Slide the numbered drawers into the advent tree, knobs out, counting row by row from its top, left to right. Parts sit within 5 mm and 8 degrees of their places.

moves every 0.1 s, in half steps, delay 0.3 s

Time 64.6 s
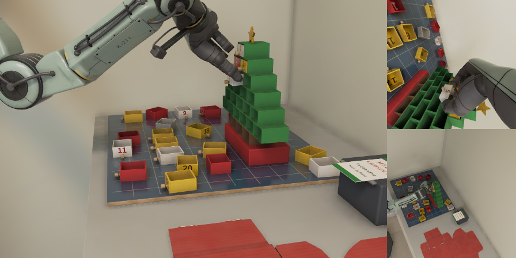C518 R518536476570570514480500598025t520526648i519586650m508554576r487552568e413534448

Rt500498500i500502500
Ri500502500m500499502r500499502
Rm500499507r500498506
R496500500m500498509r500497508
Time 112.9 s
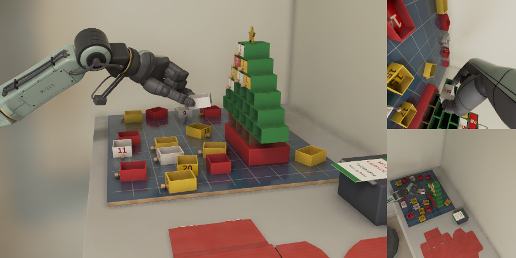C518 R495553488586550495506500600023t520527648i520585650m508554576r486551567e366555460

R540478465501466497500
R526488483500484500500
R512494497500494500500
hold
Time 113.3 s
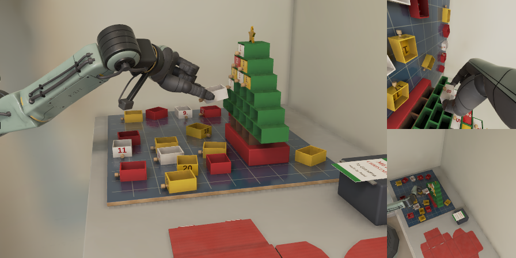C518 R504547480586546523475500597023t520527648i520585650m508554576r486551567e387554457

hold
hold
hold
hold
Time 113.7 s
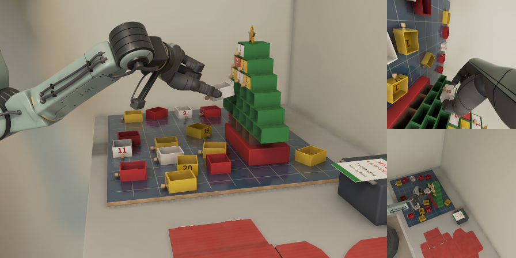C518 R506546479585546527470500595023t520527648i520585650m508554576r486551567e394553454

R508498503498500501500
R516496507
R515498505
R509500501
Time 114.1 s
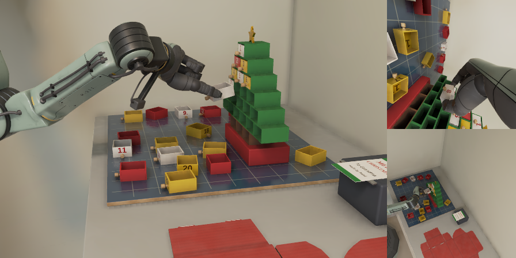C518 R506546479585546527470499595023t520527648i520585650m508554576r486551567e394553454

R505504496
R504508494498500501500
R507504497497500503500
R514496503498502507500
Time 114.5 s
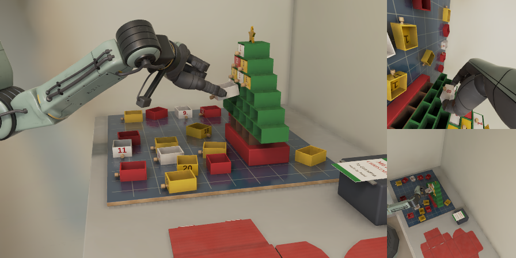C518 R509546480585546526470500595023t520527648i520585650m508554576r486551567e397552454

R520488512496508517500
R523482515494514522500
R527484515494514522500
R529490514497512519500
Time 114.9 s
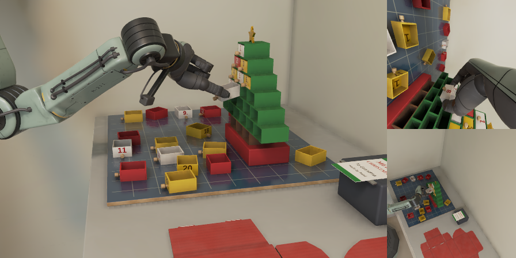C518 R511547480583549526471500596023t520527648i520585650m508554576r486551567e399551454

R518494508
R505498502499502503500
hold
hold
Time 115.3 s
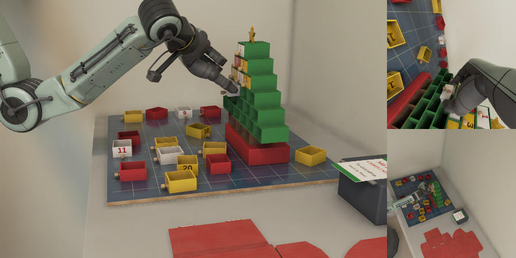C518 R517544483576563515481500598023t520527648i520585650m508554576r486551567e409548455

Rt500507499i501493499
Rt500502500i500498500
Rt500499500i500501500
hold
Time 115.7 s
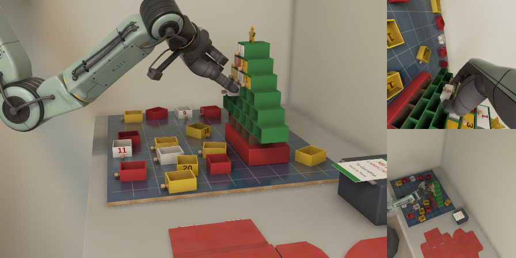C518 R517544483576564514481501598023t520527648i520585650m508554576r486551567e410547455

Rt500499500i500501500
hold
Rt500498500i500502500
hold
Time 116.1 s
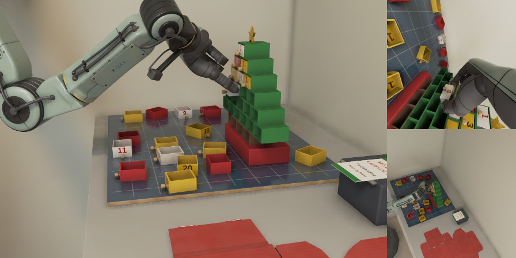C518 R517544483576564514481501598026t520525649i519586650m508554576r486551567e410547455

hold
Rm500499505r500498505
R497500499t500499500i500501500m500500507r501499506
R481500495m500500507r501499506
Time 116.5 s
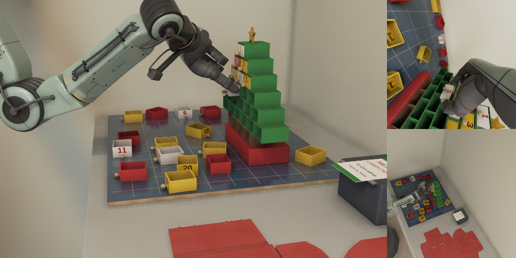C518 R517544483576564514481501598028t519524649i519588650m508554576r486551567e410547455

R464500495m500500507r500499507
R458508508503500501500m500499506r500499506
R462518524m500499505r500499505
R477518535
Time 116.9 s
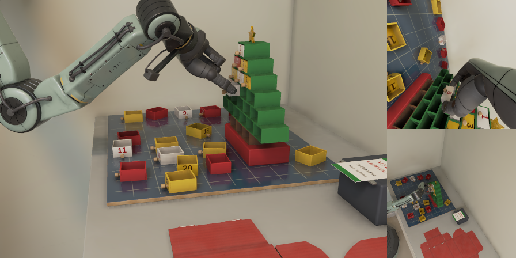C518 R514544482576564514481501598029t519523649i519589650m508553583r487550573e408548455

R495512536m500500502
R512504525
R523496510
R526494505
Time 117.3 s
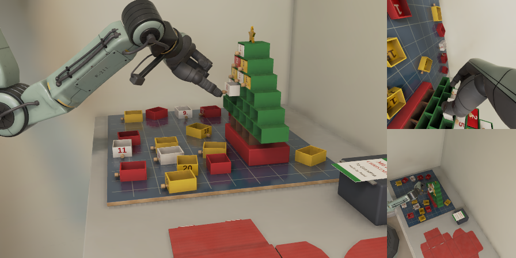C518 R508547487576564515481500598029t519523649i519589650m508552589r487548579e400551457

R520498503
R514500503
R510500503
hold
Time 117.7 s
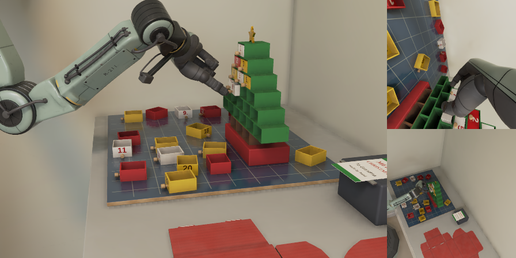C518 R512547490576564515481500598029t519522649i519590650m508552590r487548579e404550458

hold
Rt500501500
hold
R496500500
R480500497499502503500
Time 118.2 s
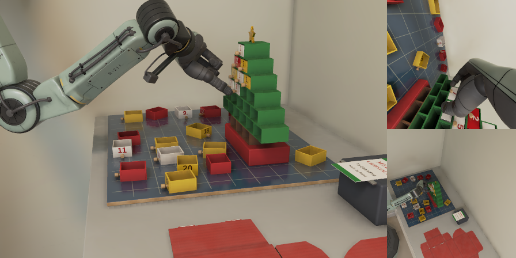C518 R514547490575564515481500598030t519522649i519590650m508552590r487548579e406549458

R464502501498506507500
R462506530498518518500
R468510560498532533500
R476514570499540541500
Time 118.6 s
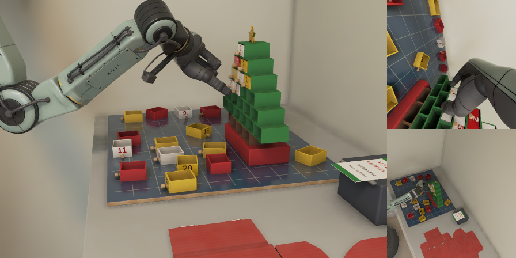C518 R513547490575564515481500598030t519522649i519590650m508552590r487548579e404550458

R484514569502544542500
R487514565507544545500
R488512561511544545500
R489512560516548545500
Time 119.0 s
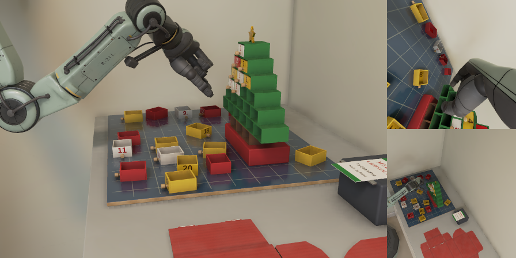C518 R505549498564577501499499600029t519523649i519590650m508552590r487548579e403550463

R489514560520550544500
R491516558525548542500
R492516555529548540500
R489518554533550539500
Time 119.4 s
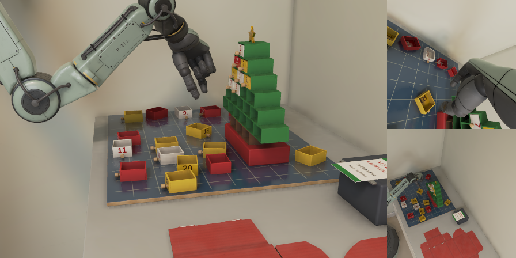C518 R500553512531594489534500594029t519523649i519590650m508552590r487548579e410547471

R487520555537550533500
R483522556540550529500
R480524559543548526500
R480532559543546522500
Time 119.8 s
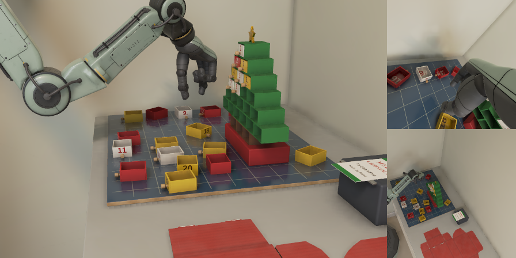C518 R496558527493600506570501571029t519523649i519590650m508552590r487548579e413545475

R479538560541544516500
R484534545530532510500
R491526521514514503500
R498516505
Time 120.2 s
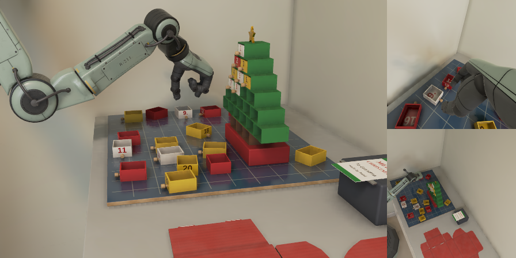C518 R492563542481589541591501541029t519523649i519590650m508552590r487548579e404549473

R500506500
hold
hold
R500502500
